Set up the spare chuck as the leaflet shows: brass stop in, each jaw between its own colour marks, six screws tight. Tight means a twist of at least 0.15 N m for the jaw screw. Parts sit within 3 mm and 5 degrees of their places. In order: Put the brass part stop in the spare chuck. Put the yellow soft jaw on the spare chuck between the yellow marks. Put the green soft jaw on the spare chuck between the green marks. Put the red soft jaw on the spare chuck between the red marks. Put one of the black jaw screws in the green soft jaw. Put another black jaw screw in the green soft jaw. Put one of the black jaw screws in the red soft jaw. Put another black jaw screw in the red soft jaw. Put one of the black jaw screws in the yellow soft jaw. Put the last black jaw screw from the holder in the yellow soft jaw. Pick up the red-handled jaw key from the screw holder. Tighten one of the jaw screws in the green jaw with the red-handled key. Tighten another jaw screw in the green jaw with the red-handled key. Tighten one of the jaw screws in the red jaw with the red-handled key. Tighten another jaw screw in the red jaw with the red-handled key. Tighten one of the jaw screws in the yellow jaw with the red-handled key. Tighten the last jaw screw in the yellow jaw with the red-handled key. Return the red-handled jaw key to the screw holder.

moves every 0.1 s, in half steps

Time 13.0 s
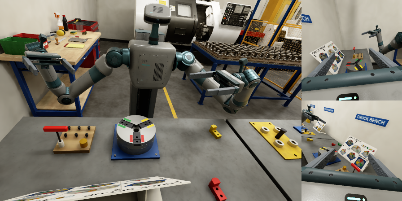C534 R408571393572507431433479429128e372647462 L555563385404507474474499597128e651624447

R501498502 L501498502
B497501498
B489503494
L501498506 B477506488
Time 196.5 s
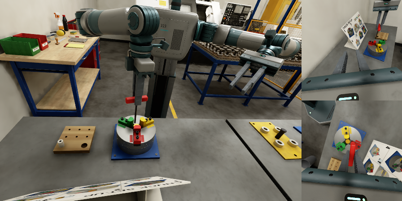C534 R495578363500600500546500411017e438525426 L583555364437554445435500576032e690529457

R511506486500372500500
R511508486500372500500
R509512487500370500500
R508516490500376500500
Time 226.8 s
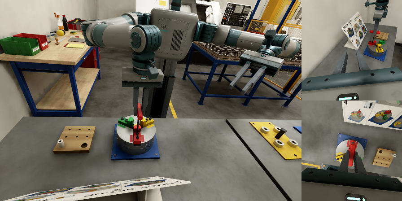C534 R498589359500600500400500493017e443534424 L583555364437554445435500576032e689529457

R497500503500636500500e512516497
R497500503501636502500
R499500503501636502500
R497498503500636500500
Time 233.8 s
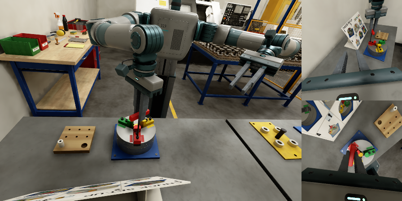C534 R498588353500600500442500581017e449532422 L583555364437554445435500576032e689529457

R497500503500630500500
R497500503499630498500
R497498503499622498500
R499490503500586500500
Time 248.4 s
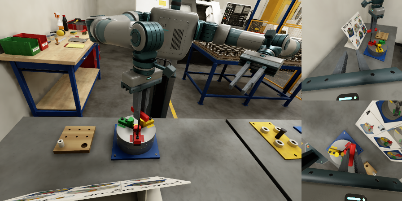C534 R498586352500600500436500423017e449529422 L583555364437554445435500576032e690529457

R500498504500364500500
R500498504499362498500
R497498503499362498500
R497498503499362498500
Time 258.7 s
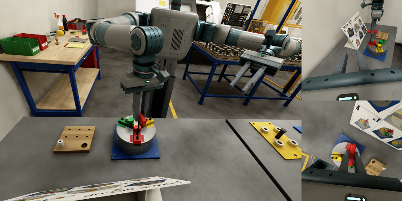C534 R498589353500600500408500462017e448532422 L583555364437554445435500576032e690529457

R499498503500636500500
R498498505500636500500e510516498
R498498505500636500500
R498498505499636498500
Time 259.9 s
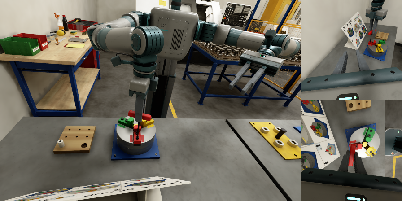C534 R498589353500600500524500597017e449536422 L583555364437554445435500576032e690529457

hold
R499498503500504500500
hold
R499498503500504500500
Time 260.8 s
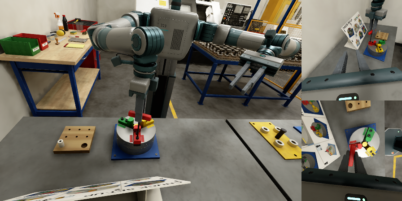C534 R498589353500600500523500597017e450536422 L583555364437554445435500576032e690529457

R499456507499462498500
R501450513500438500500
R501458517500408500500
R503470521500386500500e494468501
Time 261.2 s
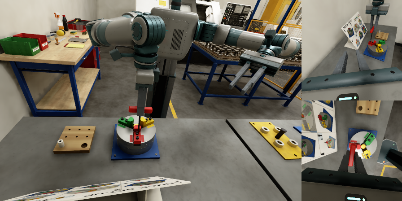C534 R499582354500600500486500599017e449532422 L583555364437554445435500576032e690529457

R505478524500380500500e492468502 Le497500495
R505482526500378500500
R504486529500378500500
R506488528500376500500
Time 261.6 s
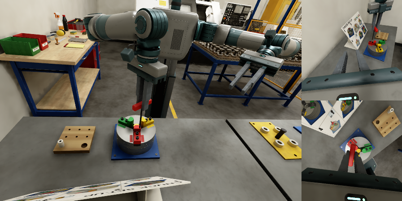C534 R500579357500600500430500571017e446527423 L583555364437554445435500576032e690529457

R507488530500376500500
R507490530502376499500
R505492531502376499500
R505496531502376499500
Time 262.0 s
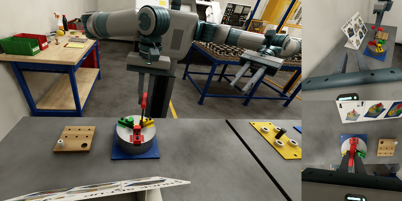C534 R501578362500600500400500505017e444526423 L583555364437554445435500576032e690529457

R505496531500378500500
R507496530499378498500
R507496530499376498500
R507498530502376499500e495490503
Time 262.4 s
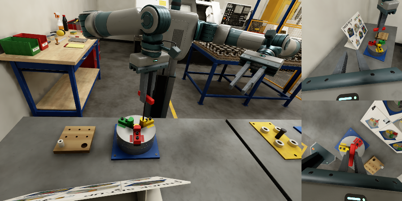C534 R503577367500600500429500430017e441526424 L583555364437554445435500576032e690529457

R507500530502376499500e495480503
R507500530500378500500e493480503
R505500531500378500500
R506502532500376500500
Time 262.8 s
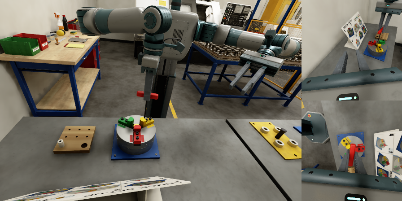C534 R504578372500600500494500400017e439523425 L583555364437554445435500576032e690529457

R505504531500376500500
R506508528502376499500
R505510526502376499500
R505514526502376499500
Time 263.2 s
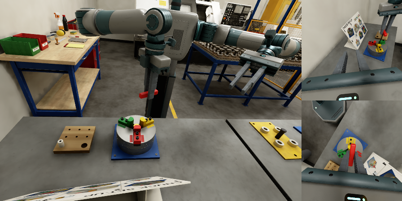C534 R506579376500600500563500423017e437525426 L583555364437554445435500576032e689529457

R505520524500382500500
R502526519500406500500
R501530513500436500500
R499522507500466500500
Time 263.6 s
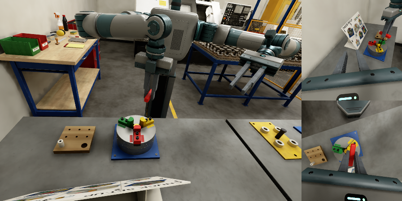C534 R507583379500600500596500471017e436527426 L583555364437554445435500576032e689529457

R500512504
hold
hold
hold
R499500503499498498500
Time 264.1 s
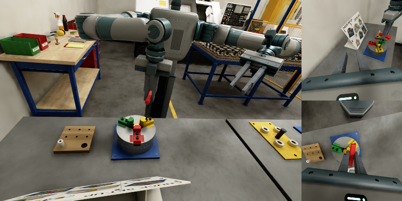C534 R507585379500600500597500478017e436528426 L583555364437554445435500576032e690529457

R499504503
R497510503
R497512503
R497510503
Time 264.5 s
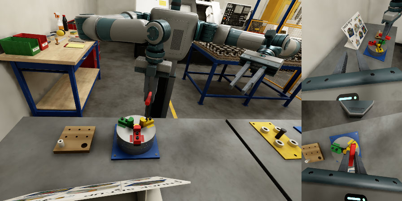C534 R507586379501600500598500479017e436529426 L583555364437554445435500576032e690529457

hold
hold
R499498503500500500500
hold
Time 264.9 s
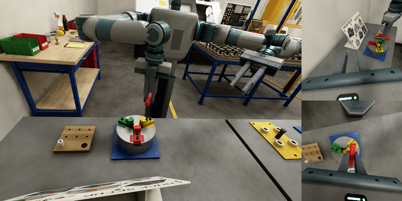C534 R507588379500600500598500478017e436530426 L583555364437554445435500576032e690529457

R499498503500508500500
R499498503500546500500
R499498503500590500500
R499498503499620498500
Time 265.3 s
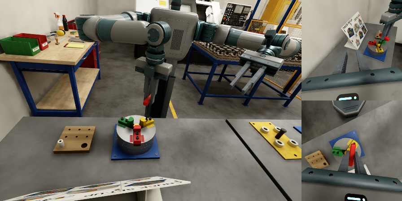C534 R507588379500600500586500449017e436530426 L583555364437554445435500576032e690529457

R499498503499632498500
R499498503499634498500
R498498501499636498500
R498498501501636497500
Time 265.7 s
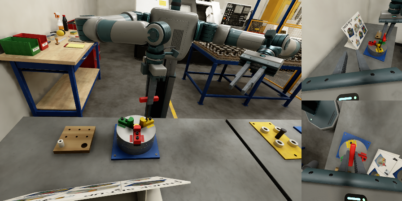C534 R507588379500600500523500403017e436531426 L583555364437554445435500576032e690529457

R498498501499636498500
R497498503499636498500
R497498503499636498500
R497498503499636498500
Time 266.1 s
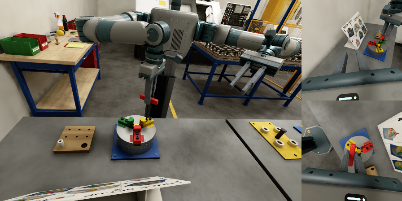C534 R507588379500600500454500411017e436531426 L583555364437554445435500576032e689529457

R498498501500636500500
R498498501500636500500
R498498501500636500500
R497498503500636500500
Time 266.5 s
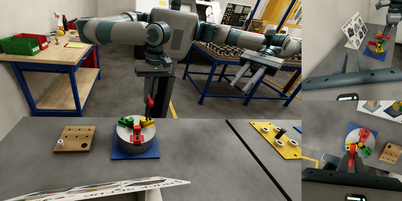C534 R507588379500600500402500483017e436532426 L583555364437554445435500576032e690529457

R497498503499636498500
R497498503499638498500
R497498503500638500500
R497498503500636500500
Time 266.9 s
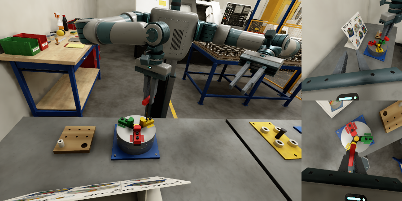C534 R507588379501600500420501560017e436533426 L582555364437554445435500576032e689529457

R497498503500636500500
R497498503500636500500e505500497
R497496503500630500500
R497490503500592500500
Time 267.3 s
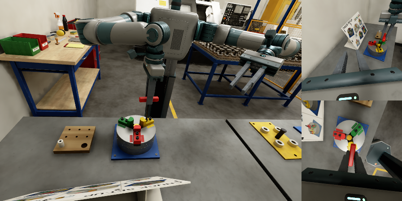C534 R507588379500600499486501599017e436534426 L583555364437554445435500576032e690529457

R497482503500540500500
R499480503501470502500
R499486503501414502500
R499494503500378500500
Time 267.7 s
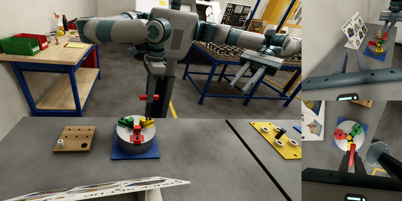C534 R507585379500600500467500595017e437532426 L583555364437554445435501576032e690529457

R496498502500366500500
R496498502499364498500
R499498503498364501500
R499498503497362499500
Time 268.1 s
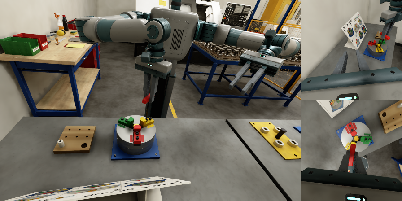C534 R506585379500600500409500541017e436531426 L582555364437554445435500576032e690529457

R499498503498362501500
R499498503500362500500
R499498503500362500500
R499498503500362500500
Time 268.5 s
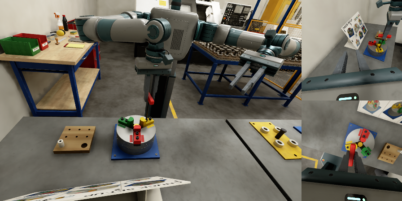C534 R507586379500600500408500461017e436531426 L583555364437554445435500576032e690529457

R499498503500362500500
R497498503500362500500
R499498503500362500500
R499498503500362500500
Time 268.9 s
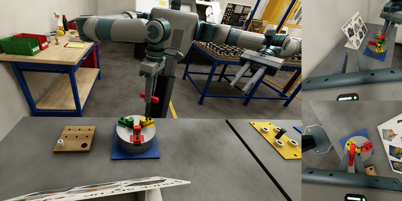C534 R507586379500600500457500410017e436530426 L583555364437554445435500576032e690529457

R499498503500362500500
R497498503500362500500
R497498503500362500500
R497498503500362500500
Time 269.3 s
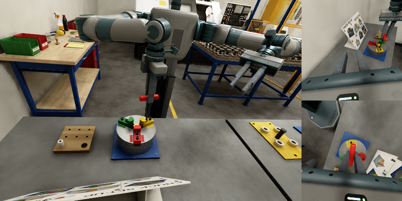C534 R507586379500600500546500411017e436530426 L583555364437554445435500576032e690529457

R498498505500362500500
R497498503500362500500
R497498503498362501500
R499498503498362501500
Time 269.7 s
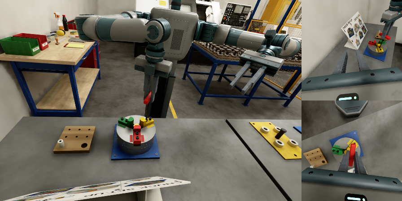C534 R507586379500600500596500473017e436530426 L583555364437554445435500576032e690529457

R499498503498362501500
R497498503500362500500
R497498503500370500500
R497498503500408500500
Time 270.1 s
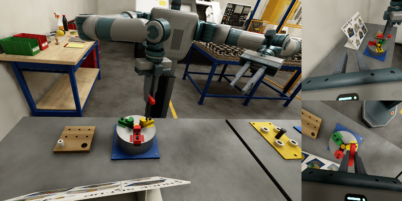C534 R507586380500600500586500550017e436529426 L583555364437554445435500576032e690529457

hold
hold
hold
hold
R498500501500498500500
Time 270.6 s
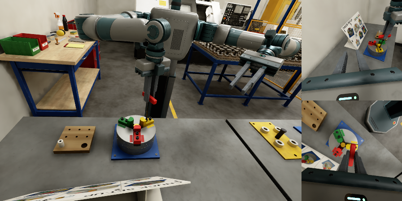C534 R507586380500600500580500561017e436529426 L583555364437554445435500576032e690529457

R498502501
R498508501
R499510503500508500500
R499510503500546500500
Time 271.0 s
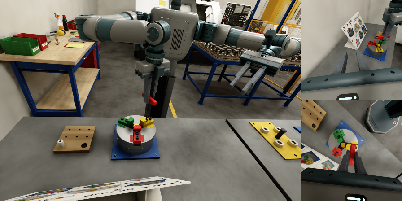C534 R507587379500600500581500559017e436530426 L583555364437554445435500576032e690529457

R499504503500590500500
R499500503500622500500
R499500503500634500500
R499500503500636500500
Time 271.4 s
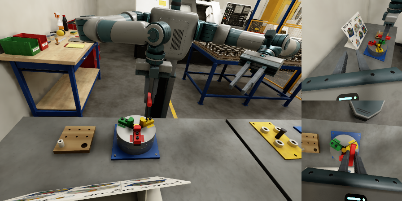C534 R507588379500600500600500493017e436531426 L583555364437554445435500576032e690529457

R499500503499636498500
R499500503499638498500
R499500503499638498500
R498500501500638500500
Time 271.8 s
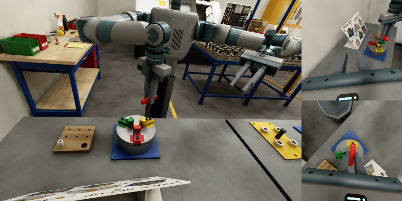C534 R507588379500600500571500429017e436531426 L583555364437554445435500576032e689529457

R498500501500638500500
R498500501500638500500
R498500501497638499500
R496500502497638499500
